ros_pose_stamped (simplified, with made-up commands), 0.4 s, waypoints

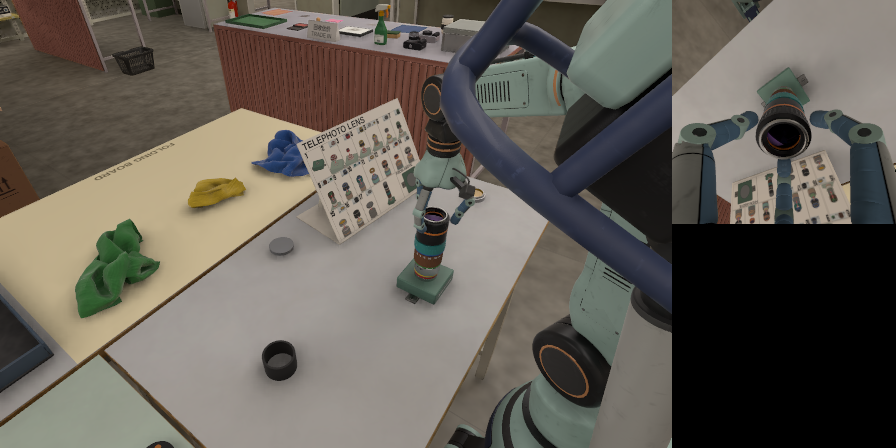R 290 -136 196, 0 0 -100, 91 43 0, 67, tips 0 -41 146, 36 21 146, -36 21 146. Base. Camera 38 500 701, 49 -62 -62, -80 -60 -4
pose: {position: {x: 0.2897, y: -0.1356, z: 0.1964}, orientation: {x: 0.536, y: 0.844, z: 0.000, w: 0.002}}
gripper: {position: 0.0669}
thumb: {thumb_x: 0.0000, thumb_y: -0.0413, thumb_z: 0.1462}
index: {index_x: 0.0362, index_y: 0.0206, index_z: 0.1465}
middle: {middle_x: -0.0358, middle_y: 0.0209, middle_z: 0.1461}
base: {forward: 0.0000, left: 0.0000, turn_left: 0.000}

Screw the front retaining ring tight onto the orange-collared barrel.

pose: {position: {x: 0.2891, y: -0.1356, z: 0.1960}, orientation: {x: 0.471, y: 0.882, z: 0.001, w: 0.002}}
gripper: {position: 0.0436}
thumb: {thumb_x: 0.0000, thumb_y: -0.0342, thumb_z: 0.1459}
index: {index_x: 0.0262, index_y: 0.0148, index_z: 0.1450}
middle: {middle_x: -0.0268, middle_y: 0.0154, middle_z: 0.1456}
base: {forward: -0.0001, left: 0.0003, turn_left: 0.001}
